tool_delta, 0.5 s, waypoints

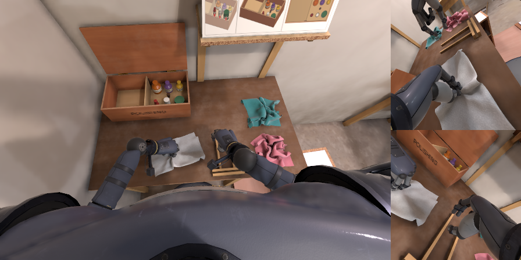R 98 676 237, -5 99 12, -32 -13 94, 30, tips 15 24 125, 24 69 125, 6 69 125, -10 41 66, -21 39 59. L -111 764 212, 2 100 1, -93 2 -36, 0, tips 13 -40 124, 24 -47 125, 7 -50 126, -10 -40 59, -21 -39 53. Base. Head -6 66. Camera 781, 0 91 41, 100 0 0

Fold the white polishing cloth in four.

R500500500500500500499t500499499i500501500m500500500r500500500l500500500 L498500473t508454471i493521488m496525484r499498497l500498498 B500500500
